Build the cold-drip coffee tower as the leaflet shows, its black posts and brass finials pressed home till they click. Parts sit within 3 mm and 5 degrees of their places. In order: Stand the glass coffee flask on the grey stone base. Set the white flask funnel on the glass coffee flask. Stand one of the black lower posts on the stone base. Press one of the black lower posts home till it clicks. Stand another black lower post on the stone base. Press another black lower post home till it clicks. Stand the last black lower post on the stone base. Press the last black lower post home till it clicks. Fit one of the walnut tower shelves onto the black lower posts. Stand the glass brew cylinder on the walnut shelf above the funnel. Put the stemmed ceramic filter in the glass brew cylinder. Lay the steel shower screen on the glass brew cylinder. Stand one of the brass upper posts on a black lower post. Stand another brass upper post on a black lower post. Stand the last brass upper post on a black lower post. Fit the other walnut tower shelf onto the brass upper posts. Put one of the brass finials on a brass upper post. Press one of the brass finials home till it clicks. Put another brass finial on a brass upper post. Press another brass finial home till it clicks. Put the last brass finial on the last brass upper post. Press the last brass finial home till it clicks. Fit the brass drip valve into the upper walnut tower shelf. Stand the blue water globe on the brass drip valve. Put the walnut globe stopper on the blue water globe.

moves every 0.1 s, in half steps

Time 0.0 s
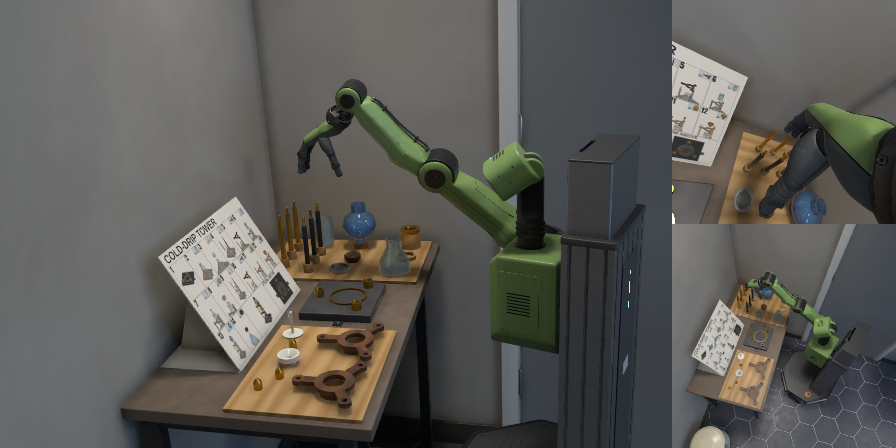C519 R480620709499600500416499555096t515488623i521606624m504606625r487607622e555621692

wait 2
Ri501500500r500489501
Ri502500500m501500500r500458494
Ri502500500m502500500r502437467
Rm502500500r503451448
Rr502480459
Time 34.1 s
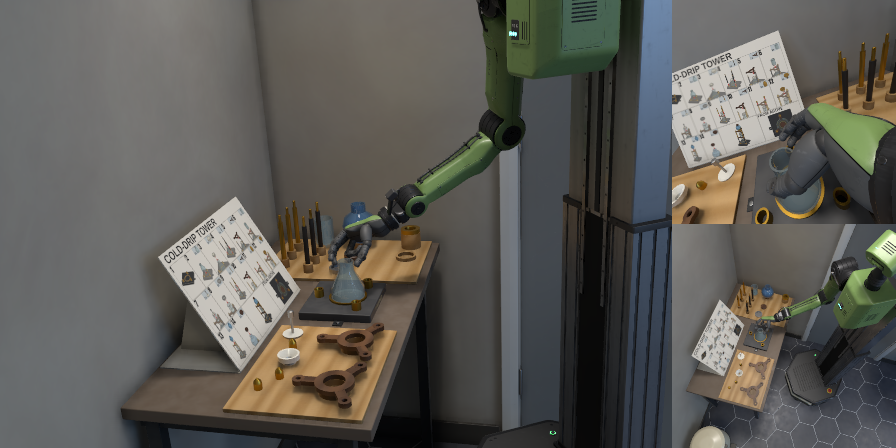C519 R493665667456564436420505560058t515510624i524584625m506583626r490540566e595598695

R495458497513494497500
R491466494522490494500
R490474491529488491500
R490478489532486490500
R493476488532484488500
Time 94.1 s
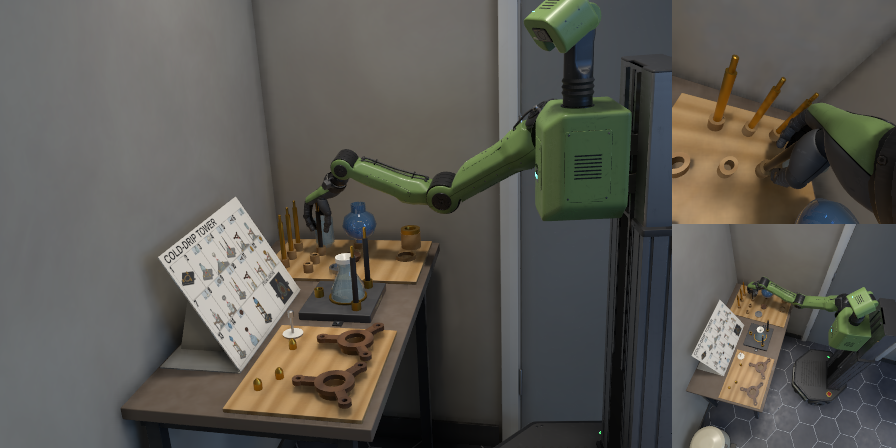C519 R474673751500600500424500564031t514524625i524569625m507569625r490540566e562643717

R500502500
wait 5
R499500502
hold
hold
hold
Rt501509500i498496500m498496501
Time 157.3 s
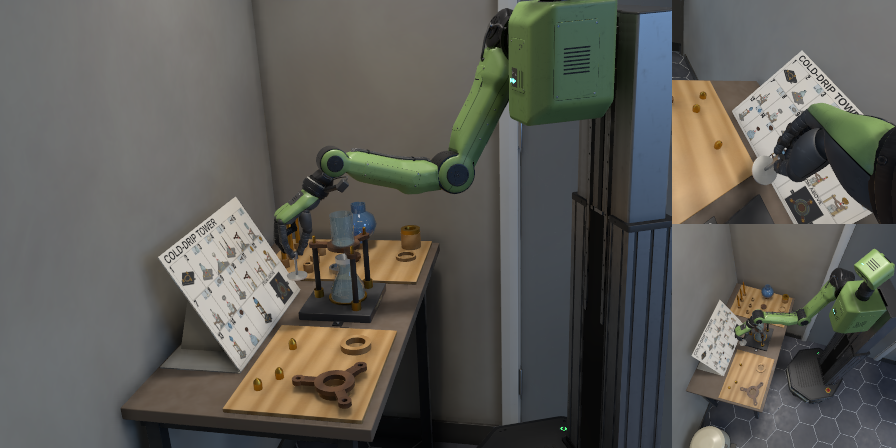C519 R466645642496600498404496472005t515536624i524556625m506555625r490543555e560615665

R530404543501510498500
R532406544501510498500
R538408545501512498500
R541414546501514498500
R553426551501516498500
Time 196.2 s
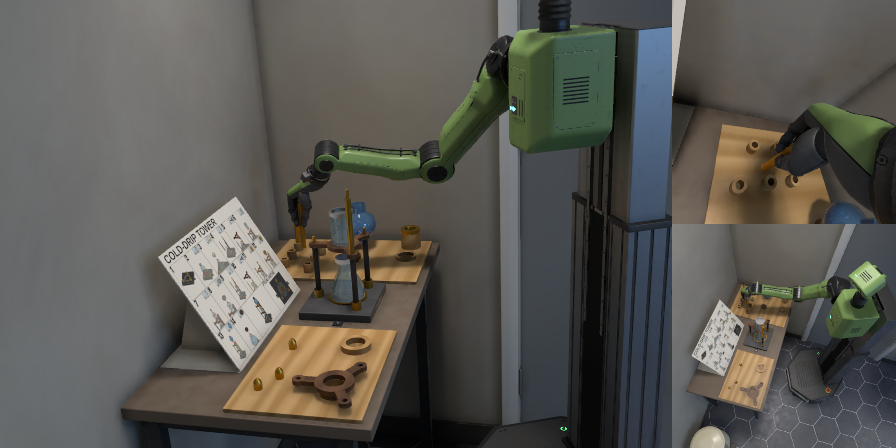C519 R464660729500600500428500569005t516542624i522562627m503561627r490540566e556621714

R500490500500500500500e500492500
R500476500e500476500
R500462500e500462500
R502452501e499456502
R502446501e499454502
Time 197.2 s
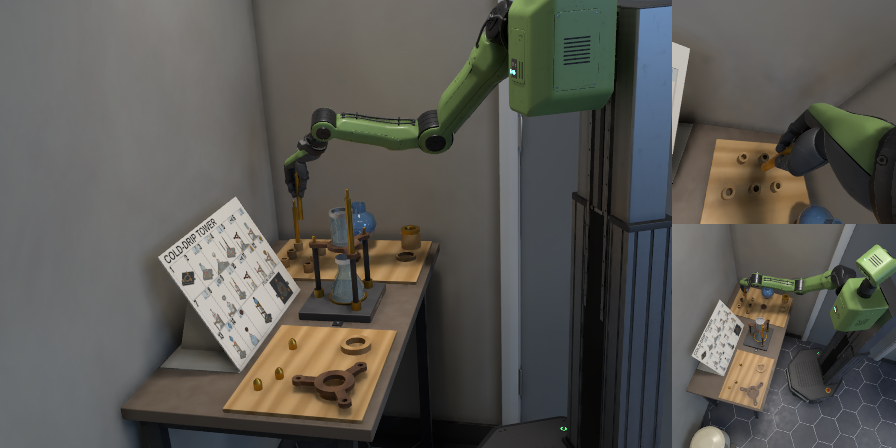C519 R464638729500600500428500569005t516542624i522562627m503561627r490540566e556601714

R500468500e502460499
R501484498e502476499
hold
hold
hold
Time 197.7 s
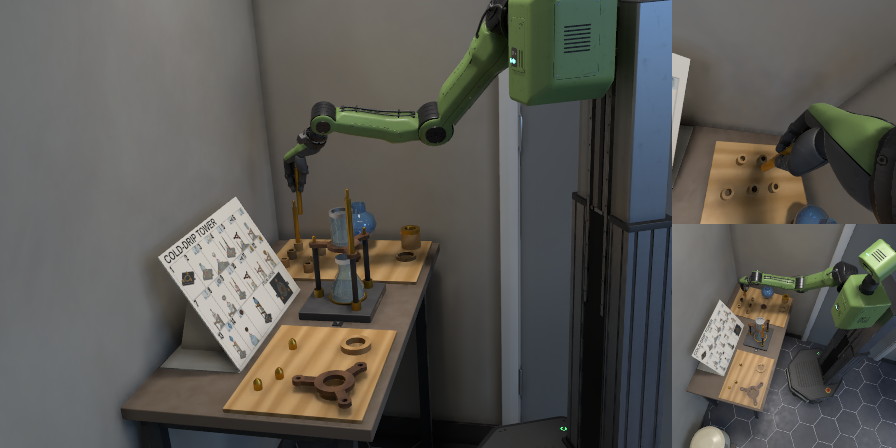C519 R464635729500600500428500569005t516542624i522562627m503561627r490540566e556596714

R500498500
hold
R507496489500498500500
R518496472499496498500
R531494452499494496500
R541490439497490497500
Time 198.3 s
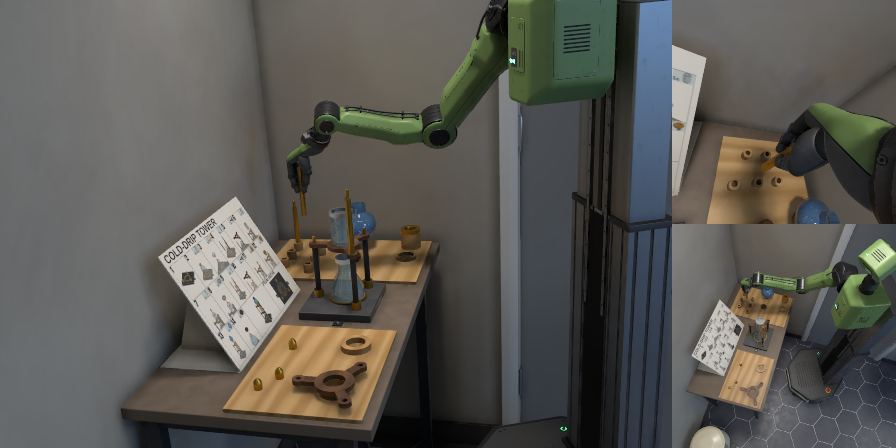C519 R468634723502600499426502567005t516542624i522562627m503561627r490540566e559598713

R550486429499486498500
R557486424499482498500
R562484423498478499500
R564484422500474500500
R566482422500472500500
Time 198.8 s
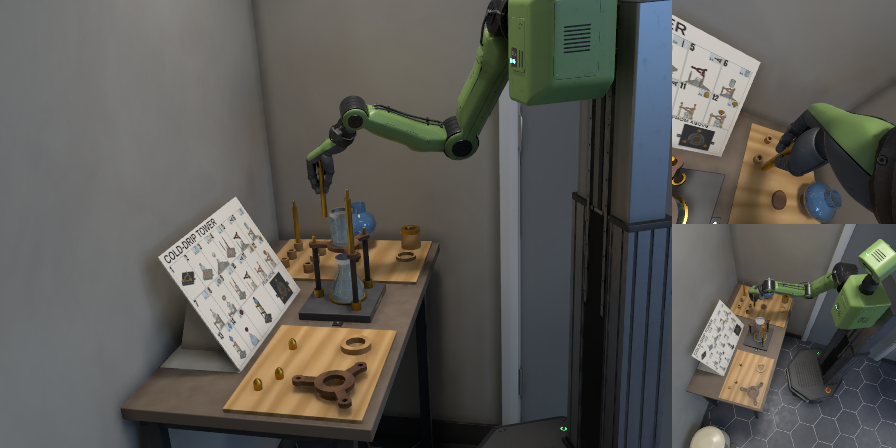C519 R484630703502600499415502552005t516542624i522562627m503561627r490540566e572606709

R568482425501470498500
R567486427501470498500
R567490429498470499500
R558494437498472499500
R546498450501476498500
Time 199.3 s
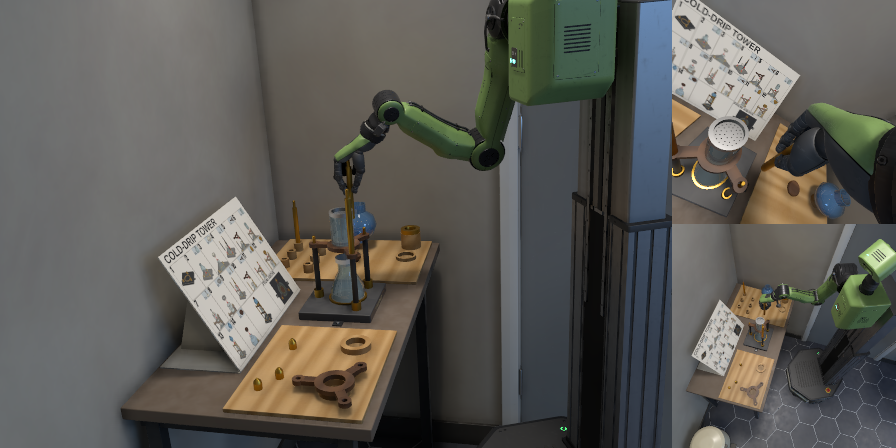C519 R502626685502600499404502527005t516542624i522562627m503561627r490540566e586612701

R535502464501482498500
R521504477500488500500
R510504486500492500500
R504502493
hold
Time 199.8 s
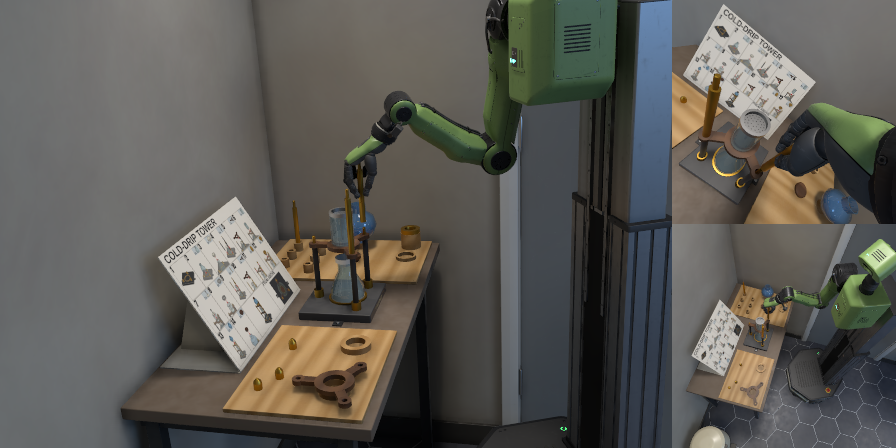C519 R507627680503600500401503516005t516542624i522562627m503561627r490540566e591614697

R501500498
R501500498
hold
hold
R501512498500498500500
R501524498
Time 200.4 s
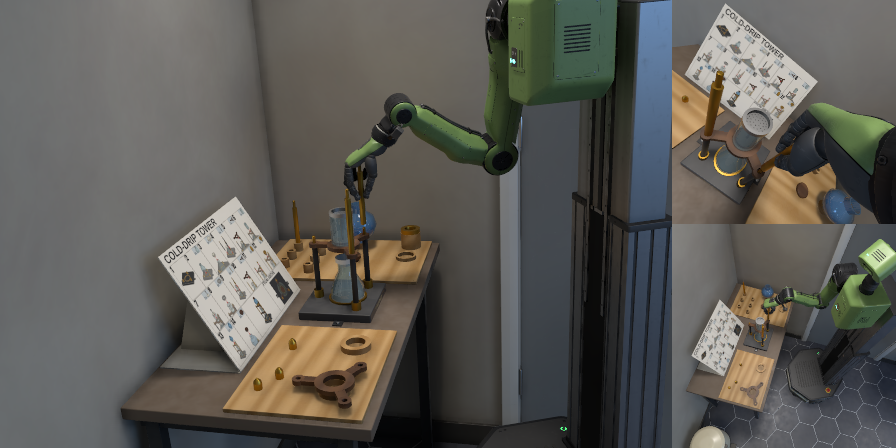C519 R507629679503600499401503516005t516542624i522562627m503561627r490540566e592614697

R500526500501498498500
R500520500
R500512500500498500500
hold
hold
hold
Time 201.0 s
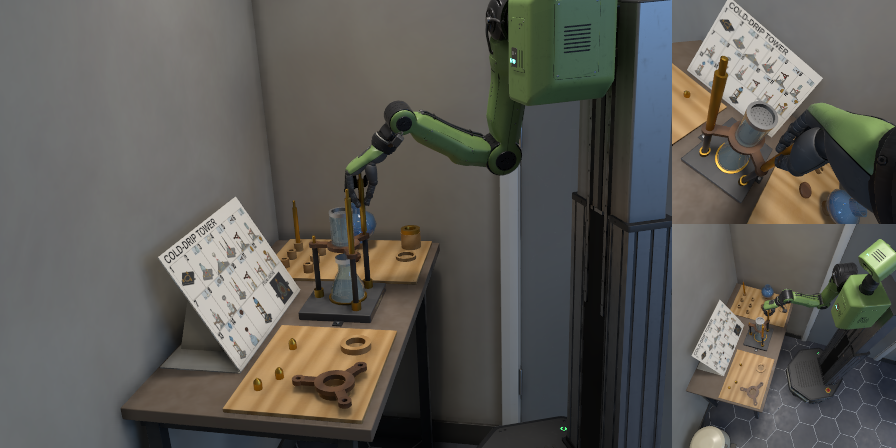C519 R507633679503600500401503514005t516542624i522562627m503561627r490540566e594614697

R500508500
R500516500500498500500
R502512501
hold
R500500500
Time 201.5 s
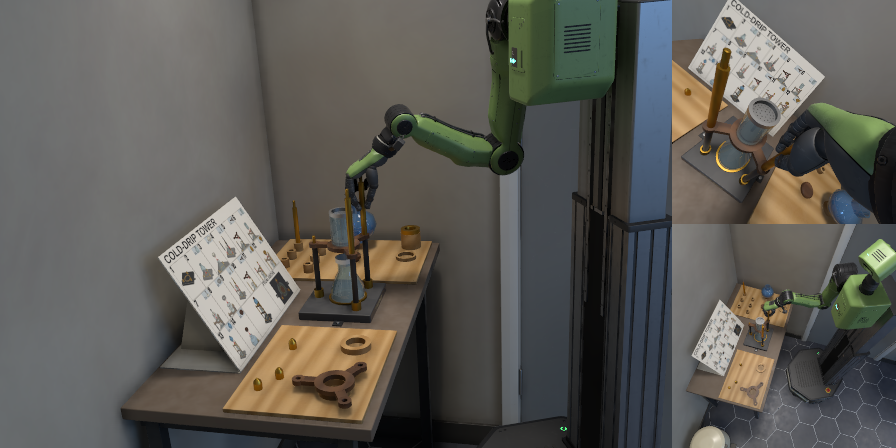C519 R508635679503600500401503514005t516542624i522562627m503561627r490540566e595614697

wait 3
Rt498501500i500498500m500497499
Rt500499500i500499500m500499500
Rt500499500i500502500m500502500
R498500501t500499500i499503500m500503500
R495500503500502500500t500497500i499505500m500504500
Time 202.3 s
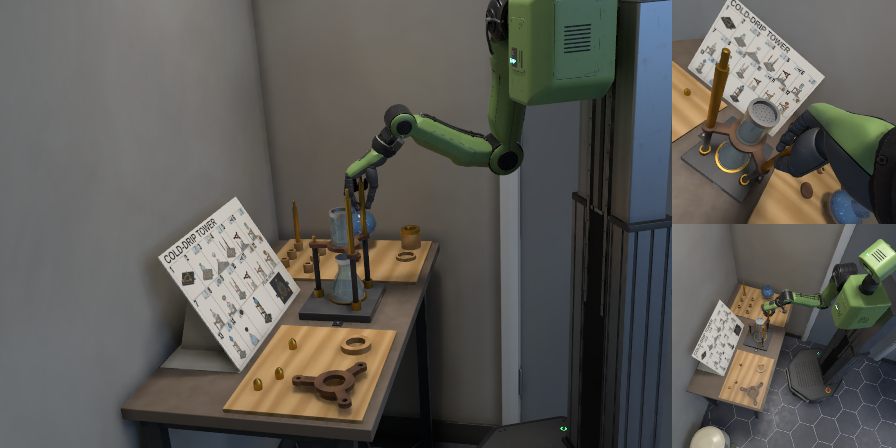C519 R507635680503600500401503514010t516539624i521565627m503563627r490540566e595614697

R495496503t499490500i500506499m500507499
R498482501500504500500t499484500i501506499m502508499
R498462501500504500500t499488500i502503499m503504499
R498442499500504500500m503501499
R500428500500506500500i501499499m502499499
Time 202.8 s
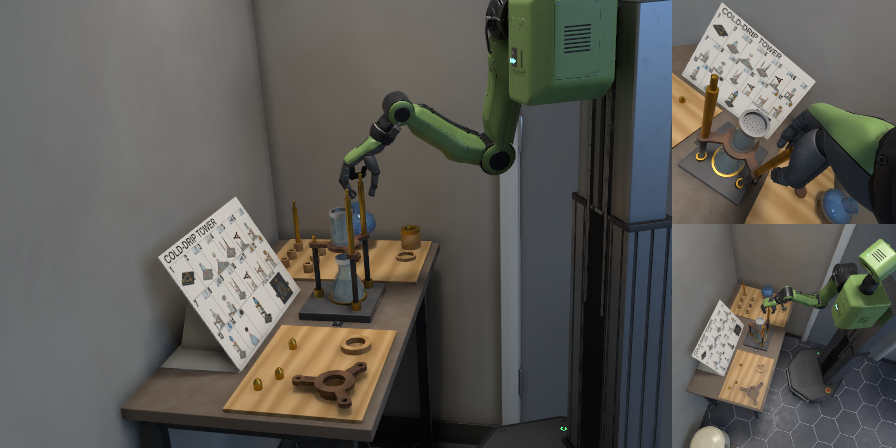C519 R507625680503600500402503518031t515525624i523570626m506570626r490540566e590614697

R500420500500508500500
R497418503500508500500
R485420517501514504500
R470426533500522508500
R452440549502526509500
